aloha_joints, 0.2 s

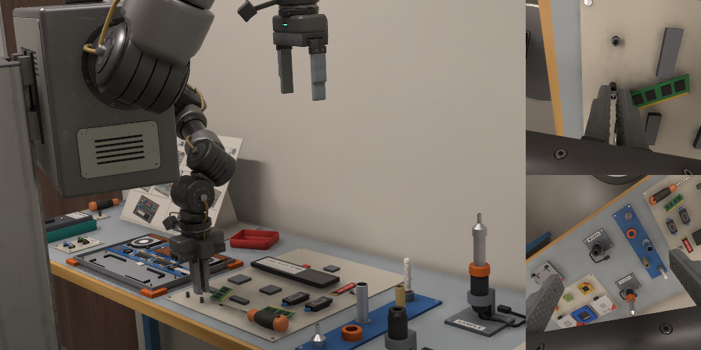R joints 153 12 -126 129 -38 37 -156, 370 -113 1291, 0 0 -100, 0 100 0, 110. L joints 61 40 -114 123 -63 -42 88, 281 259 840, 1 0 -100, 98 18 0, 8. Torso joints 880. Base. Camera -189 -1300 1457, 37 90 -23, 92 -39 -6
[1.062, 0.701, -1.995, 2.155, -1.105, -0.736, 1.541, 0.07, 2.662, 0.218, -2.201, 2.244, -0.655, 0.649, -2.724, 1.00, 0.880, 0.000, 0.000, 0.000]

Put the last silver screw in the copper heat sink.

[1.098, 0.702, -1.993, 2.204, -1.154, -0.718, 1.606, 0.06, 2.660, 0.217, -2.201, 2.242, -0.655, 0.649, -2.725, 1.00, 0.880, 0.000, 0.000, 0.000]
